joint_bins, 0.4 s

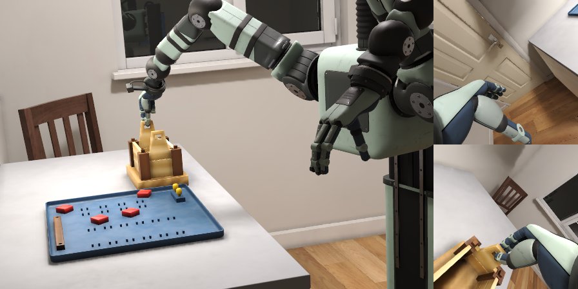R joints 136 29 -65 87 -5 -15 48, 283 -739 159, 4 -6 -100, -18 -98 5, 4, tips 12 30 105, 17 48 106, 4 46 106, -8 34 55. L joints 156 -13 -59 120 -56 -13 -14, 437 351 266, 0 0 -100, -100 0 0, 81, tips 13 10 103, 18 -89 104, 3 -89 105, -11 -90 102. Torso joints 683. Base. Camera 1144 1218 554, -48 -85 -22, -86 50 -7

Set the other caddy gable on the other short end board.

128 128 128 128 128 128 128 44 127 113 130 128 134 129 128 137 130 128 128 128 128 128 128 128 128 128 128 255 128 128 128 128 128 128 128 128 128 128 128 128 128 128 128 128
